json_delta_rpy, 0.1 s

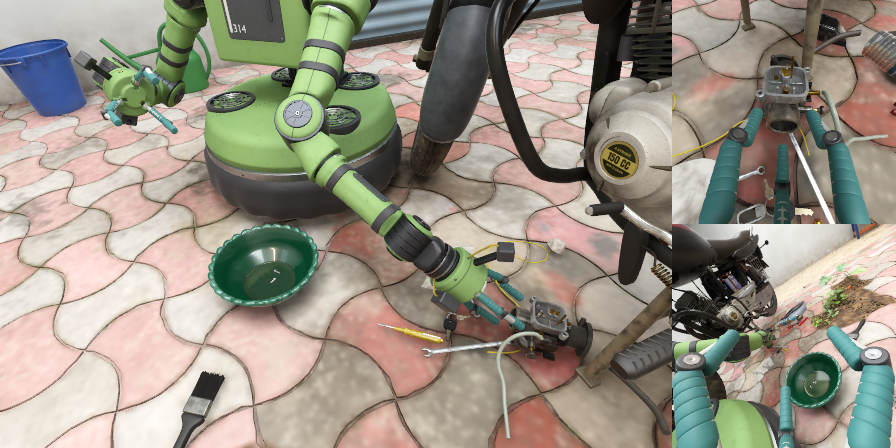R 423 -37 367, 38 92 -7, 92 -38 -1, 102. L 367 642 71, -12 80 -59, 82 41 40, 57. Camera 832 584 631, -65 -39 -65, -46 89 -7

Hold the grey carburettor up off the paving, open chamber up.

{"left": {"position": {"x": -0.4, "y": 3.6, "z": -2.5}}}
